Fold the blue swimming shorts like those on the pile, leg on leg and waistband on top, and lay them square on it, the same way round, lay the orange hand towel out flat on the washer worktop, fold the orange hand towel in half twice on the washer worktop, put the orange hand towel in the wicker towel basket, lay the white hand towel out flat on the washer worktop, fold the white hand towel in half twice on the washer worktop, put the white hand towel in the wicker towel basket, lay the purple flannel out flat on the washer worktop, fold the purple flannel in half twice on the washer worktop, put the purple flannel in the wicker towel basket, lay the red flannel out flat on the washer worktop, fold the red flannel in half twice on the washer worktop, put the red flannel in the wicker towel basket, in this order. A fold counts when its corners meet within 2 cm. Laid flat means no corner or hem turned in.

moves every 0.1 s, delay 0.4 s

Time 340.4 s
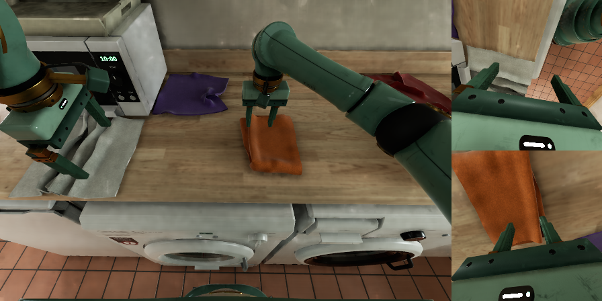C552 R521593351501600500400501499053e573552305 L433568306501599511501511401108e369523266 E500552

hold
hold
hold
hold
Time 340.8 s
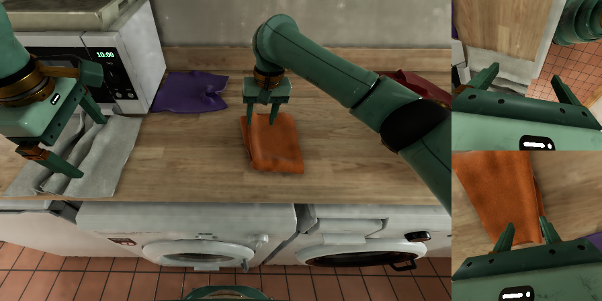C552 R521590350501600500400501499053e574550305 L433565305501599511501511401108e369523266 E500552

R498501505 L500500499
R496502511
R494502516
R494502519
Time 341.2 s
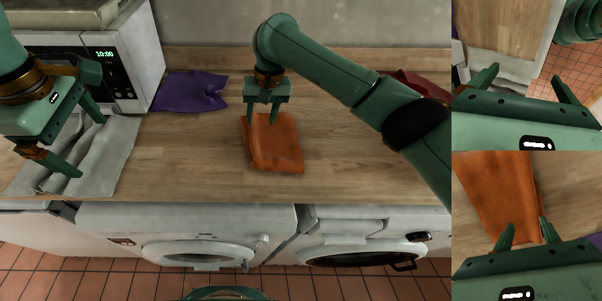C552 R521589350501600500400501499053e574550305 L433565305500599510501510401108e369522266 E500552

R495503518
R495502515501500501500
R496501511
R498501508
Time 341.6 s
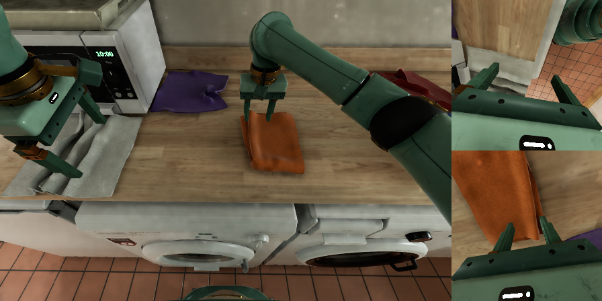C552 R519590357501600499400501499053e567550306 L433565304500599510501510401108e369522266 E500552

R499500504
hold
hold
hold
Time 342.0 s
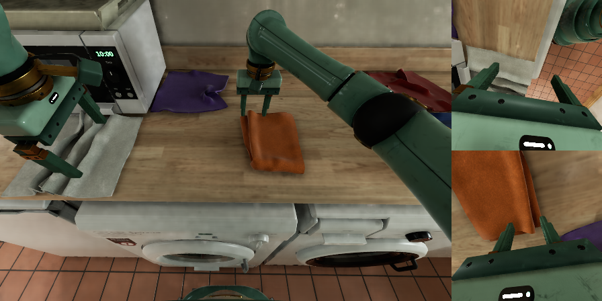C552 R517591362500600499400500499053e561549307 L433565304500599511501511401108e369522266 E500552

R500502501500503500497
R501505503500506500500
R501507505500509500500
R502508505500510500496
R501508503500510500500
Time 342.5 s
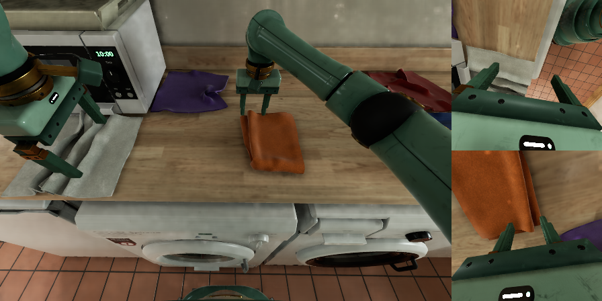C552 R517591363500600500400500499052e561549307 L433565304501599510501510401108e369522266 E500552

R501509501500508499500
R500508500500505500500
R500507500
R501505500501500500500
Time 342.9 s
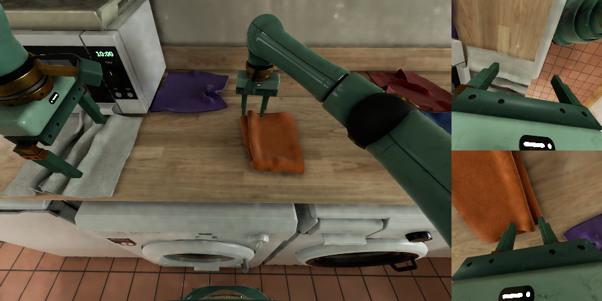C552 R518595365500600499401500513046e559550307 L433565304500599510501510401108e369522266 E500552

R500504499
hold
hold
hold
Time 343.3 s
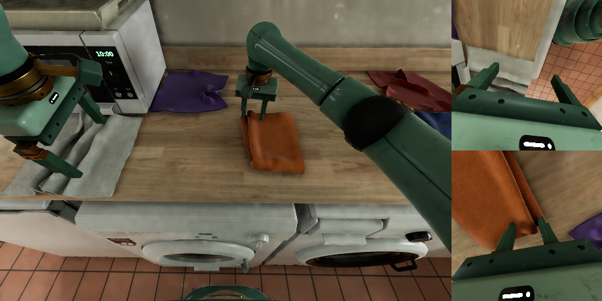C552 R518598365500600499402500519046e559551307 L433565304501599510501510401108e369522266 E500552

R498499500500500500492
R497499500500500500485
R496500500
R495500500500500500490
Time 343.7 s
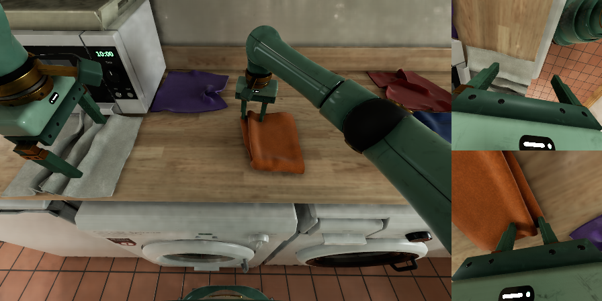C552 R518599365500600500402500519046e559552306 L433565304501599510501510401108e369522266 E500552

R495499501500500500490
R496499501500500500494
R496500500
R495500500500500500493
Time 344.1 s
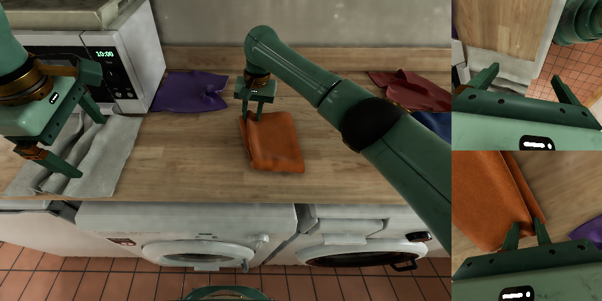C552 R516599365500600500402500519021e557551306 L433565304500599510501510401108e369522266 E500552

R495500500
R496500500
hold
R499499500
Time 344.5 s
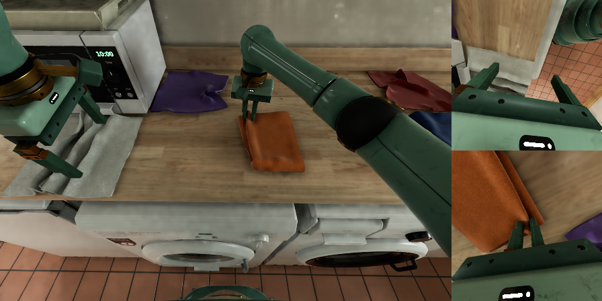C552 R515599366500600500402500519008e555551307 L433565305500599510501510401108e369522266 E500552

hold
hold
hold
hold
hold
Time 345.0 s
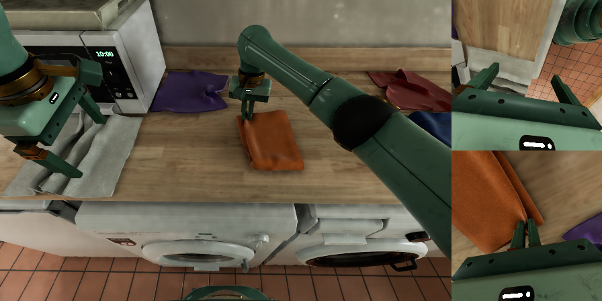C552 R513599366500600500402500519008e553550307 L433565305500599510501510401108e369522266 E500552

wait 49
R500497499
R500493499
R499489500
R499486500500500500495
R498485499500499500500
R498486498500498500500
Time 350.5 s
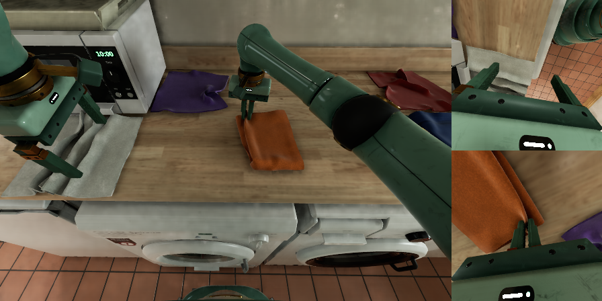C552 R513598366500600500402500519007e553550307 L433565304501599510501510401108e369522266 E500552

R498486499500497500500
R497486499500496500500
R497488499500495500500
R497490499500495500500
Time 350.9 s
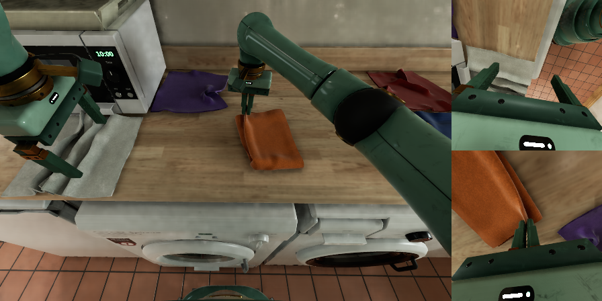C552 R512592365500600500402500517005e553547307 L433565305501599510501510401108e369522266 E500552

R498492499500496500500
R498494500
R499497500500499500500
hold
